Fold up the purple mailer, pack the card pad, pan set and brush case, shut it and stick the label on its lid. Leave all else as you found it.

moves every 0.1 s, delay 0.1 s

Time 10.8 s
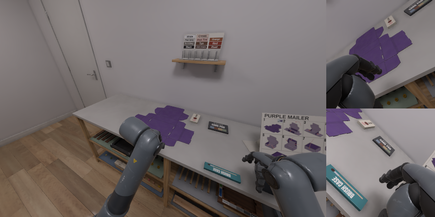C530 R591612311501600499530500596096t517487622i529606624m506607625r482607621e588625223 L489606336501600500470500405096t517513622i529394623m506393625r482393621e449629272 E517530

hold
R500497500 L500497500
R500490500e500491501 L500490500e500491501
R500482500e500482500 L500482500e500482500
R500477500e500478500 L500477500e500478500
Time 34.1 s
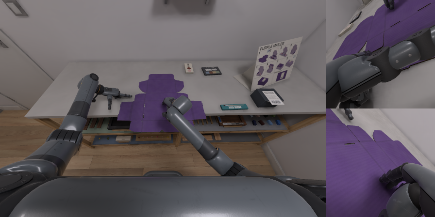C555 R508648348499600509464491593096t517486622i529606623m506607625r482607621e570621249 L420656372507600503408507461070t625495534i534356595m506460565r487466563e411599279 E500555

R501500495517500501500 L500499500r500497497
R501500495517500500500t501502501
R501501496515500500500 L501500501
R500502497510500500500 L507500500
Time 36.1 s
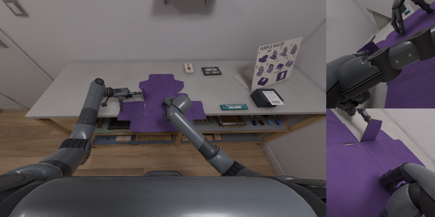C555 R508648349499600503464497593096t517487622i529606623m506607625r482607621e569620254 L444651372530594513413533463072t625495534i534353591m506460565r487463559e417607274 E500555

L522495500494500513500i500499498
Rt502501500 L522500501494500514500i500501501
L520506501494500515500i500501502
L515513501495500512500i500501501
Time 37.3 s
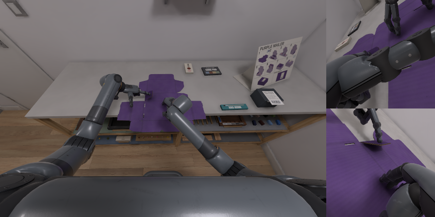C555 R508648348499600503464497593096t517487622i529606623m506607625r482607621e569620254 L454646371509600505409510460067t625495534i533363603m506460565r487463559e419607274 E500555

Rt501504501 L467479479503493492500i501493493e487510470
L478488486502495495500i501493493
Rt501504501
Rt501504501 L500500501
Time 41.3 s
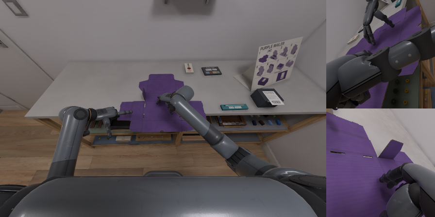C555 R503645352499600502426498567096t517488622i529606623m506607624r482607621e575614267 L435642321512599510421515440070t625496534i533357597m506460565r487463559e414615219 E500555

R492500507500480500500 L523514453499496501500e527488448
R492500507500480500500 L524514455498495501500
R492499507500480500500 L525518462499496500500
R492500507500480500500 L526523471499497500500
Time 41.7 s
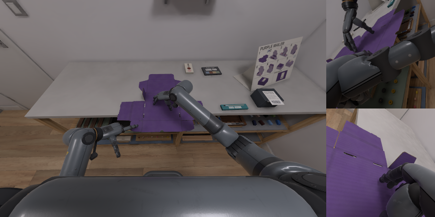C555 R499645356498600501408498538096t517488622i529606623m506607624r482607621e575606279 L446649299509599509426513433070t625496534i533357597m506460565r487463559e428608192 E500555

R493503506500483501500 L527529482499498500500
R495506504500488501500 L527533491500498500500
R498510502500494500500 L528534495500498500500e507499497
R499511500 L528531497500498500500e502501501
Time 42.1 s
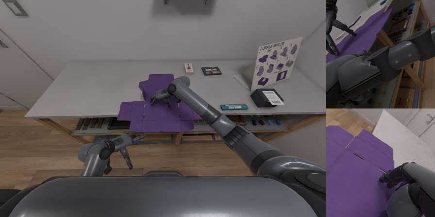C555 R496646358497600500402497517096t517488622i529606623m506607624r482607621e573603284 L456660292509599509429512431070t625496534i533357597m506460565r487463559e435606186 E500555

R500507500 L522519507500498500500e499506508
L516506518501498499500e497511515
L514501523501498499500e499513518
Rm500500501 L512501522501498499500e499512517
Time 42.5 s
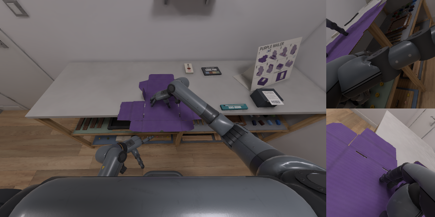C555 R496648358497600501401497516096t516487621i529606623m506607624r482607621e572603285 L467669297509599510431513429070t625496534i533357597m506460565r487463559e435610192 E500555

L508500513e499507511
L502500504
Rt501501500
hold
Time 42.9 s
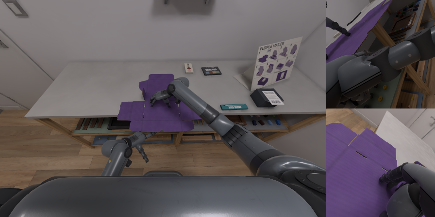C555 R496648358497600501401497516096t517487621i529606623m506607625r482607621e572603285 L469669302509599510432514428070t625496534i533357597m506460565r487463559e434611195 E500555

hold
Rt501502500
L500498500
R500507500t501503501 L501487499500500499500
R500510500t501505502 L502476498501500499500
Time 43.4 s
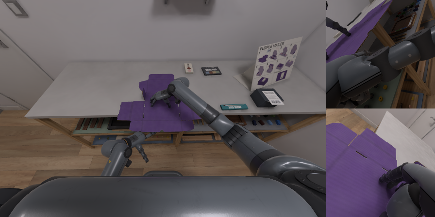C555 R496648358497600501401497516096t517487621i529606623m506607625r482607621e572603285 L469668301509599511432514428070t625496534i533357597m506460565r487463559e434611195 E500555

Rt501507502 L501471501502500499500
Rt501508502 L501470506501500498500i500499498
Rt501508502 L500470514i500497495
Rt501508502 L500472520501500499500e501510516
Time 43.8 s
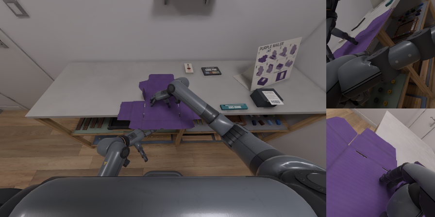C555 R496648359497600501401497516096t517487621i529606623m506607625r482607621e572603286 L470657302511599512432516428069t625496534i533360600m506460565r487463559e433610194 E500555

Rt501506501 L500477525i501493491
Rt501505501 L500482528i501491489
Rt500504500 L499487531499499500500i501493492
L499492534i501495494e492513537
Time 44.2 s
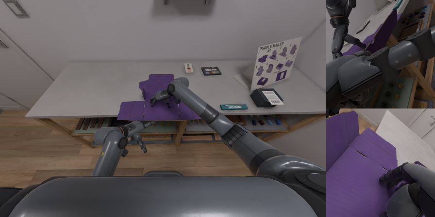C555 R496648359498600501401498516096t517488622i529606623m506609624r482607621e572603286 L470647310511599513432517429070t625496534i533359597m506460565r487463559e433615203 E500555

Rm500498501 L499498535499499501500i500497496e487510538
L498505533498499502500i500498499e489508537
Rm500497501 L497507530497500502500i500501502
L497507525496500503500i499504506
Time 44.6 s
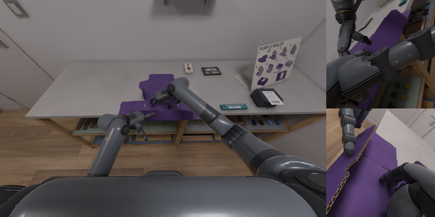C555 R496648359498600501401498516096t517487621i529606623m506609624r482607621e572603286 L469647325509599510431513429071t625496534i534355594m506460565r487463559e428621222 E500555

L498505516i499506507
Rm500496501 Li499506507
Li500503503
L497505503498498501500i500501500
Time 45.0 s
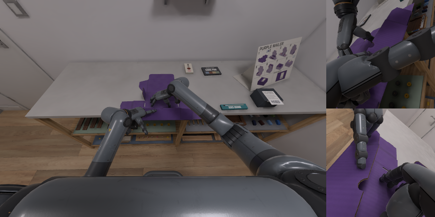C555 R496648359498600501401498516096t517488621i529606623m506608624r482607621e572603286 L469647329507599508430511430070t625496534i533358598m506460565r487463559e427621227 E500555

Rt501504501m500496501 Li500497496
Li500497495
Rm500496501
Rm500496501 L498503504i500499498
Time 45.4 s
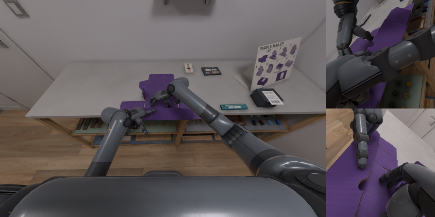C555 R496648359498600501401497516096t517487621i529606623m506608624r482607621e572603286 L469647329507599508430511430071t625496534i533356595m506460565r487463559e427621226 E500555

Rm500496501 Li500501502
Li499504506
hold
Li499504506
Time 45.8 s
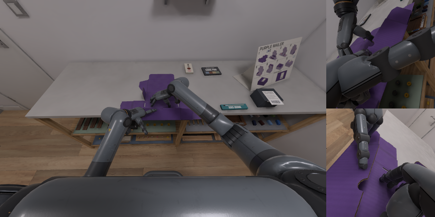C555 R496648359498600501401497516096t517487621i529606623m506608624r482607621e572603286 L469647329507599508430511430071t625496534i534356595m506460565r487463559e427621227 E500555

Li499506507
Rm500495501 Li499507508
Rm500495502 Li499505506
Li500504504
Li500500499
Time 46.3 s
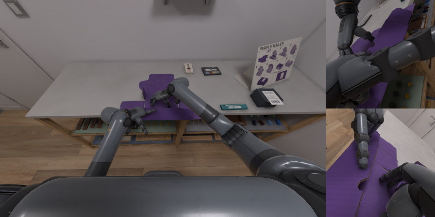C555 R496648359498600501401497516096t517487621i529606623m506608624r482607621e571603286 L469647329508599508430511430070t625496534i533357597m506460565r487463559e427621227 E500555

Rt501505501 Li501496494
Li501495494
hold
Li501496494
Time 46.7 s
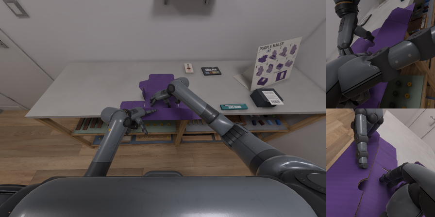C555 R496648359497600502401497516096t517487621i529606623m506608625r482607621e572603286 L469647329507599508430511429071t625496534i533356595m506460565r487463559e427621227 E500555

Rt502504501 Li501496494
hold
Li500500499
Rm500495501 Li500502503
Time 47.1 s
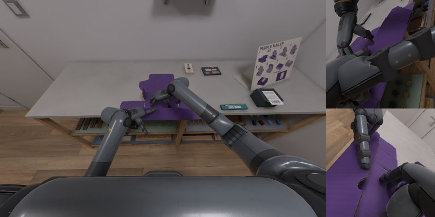C555 R496648359497600501401497516096t517487621i529606623m506607625r482607621e572603285 L469648329507599508430510429073t625496534i534351589m506460565r487463559e427621227 E500555

Li499505507
Rt501505501 Li499510513
Li499510513
Li499511512
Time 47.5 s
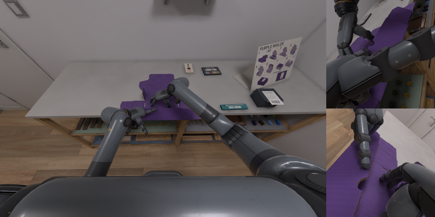C555 R496648359497600501401497516096t517487621i529606623m506607625r482607621e572603286 L469647329507599508430511429072t625496534i534354593m506460565r487463559e427621227 E500555

Li499508509
Li500504504
Rm500494501
Li500501501
Li500502502
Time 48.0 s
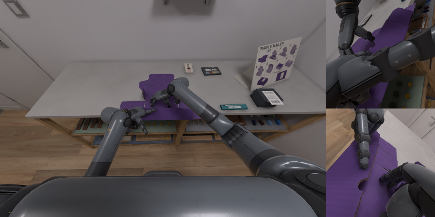C555 R496648359497600501401497516096t517487621i529606623m506607625r482607621e572603286 L469647329508599508430511429071t625496534i533357596m506460565r487463559e427621227 E500555

hold
R501510499499500500500m500494501
Li499505505
Li499506506
Li499507508
Li499508509
Li499507508
Li499507509
hold
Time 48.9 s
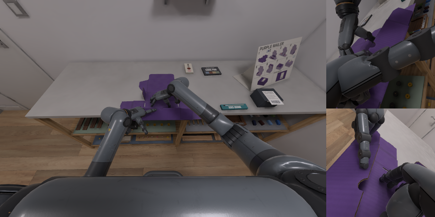C555 R496648359498600502401497516096t517487621i529606623m506608624r482607621e572603286 L469647329508599509430512429070t625496534i533357596m506460565r487463559e427621227 E500555

Rm500493501
Li500504504
Li500498498
Li501496494
Li501496494
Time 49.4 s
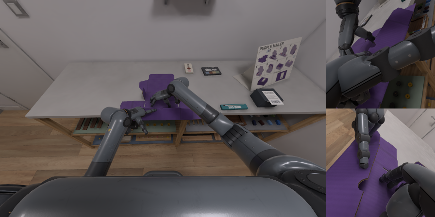C555 R496648359498600502401498516096t517487621i529606623m506607624r482607621e572603286 L469647329508599508430511429071t625496534i533356595m506460565r487463559e427621226 E500555

Rm500494502 Li501496494
Li500500499
Li499504505
Li499508510
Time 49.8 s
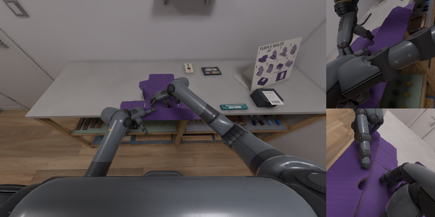C555 R496648359498600502401497515096t517487621i529606623m506607624r482607621e572603285 L469648329507599508430510429073t625496534i534353590m506460565r487463559e427621227 E500555

Li499509510
Li499508510
Li499508509
Li499506508
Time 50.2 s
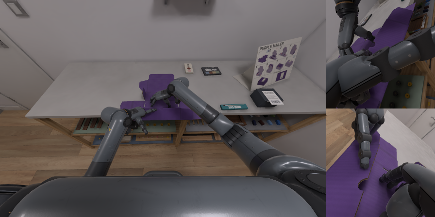C555 R496648359497600502401497515096t517487621i529606623m506607625r482607621e572603286 L469647329508599508430511429071t625496534i533356595m506460565r487463559e427621227 E500555

Li499508509
hold
Li500503504
Li500500499
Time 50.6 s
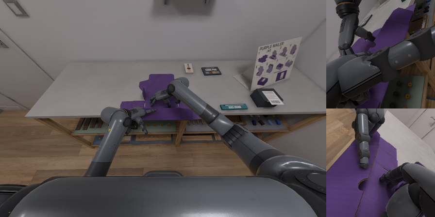C555 R496648359497600502401497515096t517487621i529606623m506607625r482607621e572603286 L469647329508599509430512429070t625496534i533358598m506460565r487463559e427621227 E500555

Li500497495
Rt500505501 Li501496494
Li500498497
Li500501502
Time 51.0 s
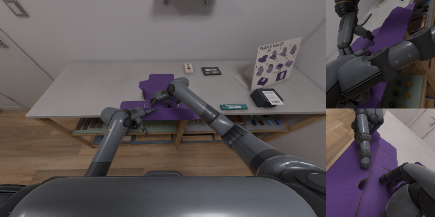C555 R496648359497600502401497516096t517487621i529606623m506607625r482607621e572603286 L469647329507599508430511429072t625496534i534354592m506460565r487463559e427621226 E500555

Li499506507
Li499509510
Li499510511
hold
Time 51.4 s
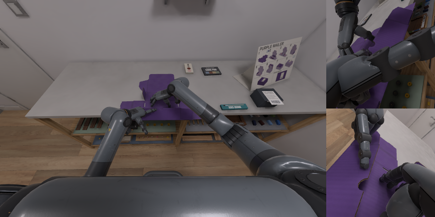C555 R496648359497600502401497516096t517487621i529606623m506607625r482607621e572603286 L469647329508599508430511429071t625496534i533356595m506460565r487463559e427621227 E500555

Li499506508
L498505501i499506507
L493498492499501501500
R500509499 L486489482500503499500i500504504
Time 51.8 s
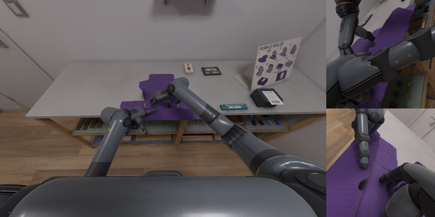C555 R496648359497600502401497516096t517487621i529606623m506607625r482607621e572603285 L469647329508599509430512429070t625496534i533358598m506460565r487463559e427621226 E500555

R500508499 L484491475501504499500i500500499
L486498474500503499500i501496494
R501507499t501504501 L488503478i501495493
L489505484i501492490
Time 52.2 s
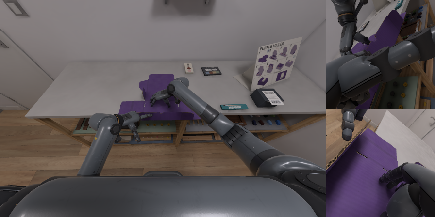C555 R496648359497600502401497516096t517488621i529606623m506606625r482607621e572603285 L463643318510599510427514433069t625496534i533359598m506460565r487463559e423618216 E500555

R501506499t501504501 L484507488499501500500i500497497
Rm500495501 L475508490i500500501e493492486
L468509491499502501500i500503505e490491488
L465509491499503501500e487491490
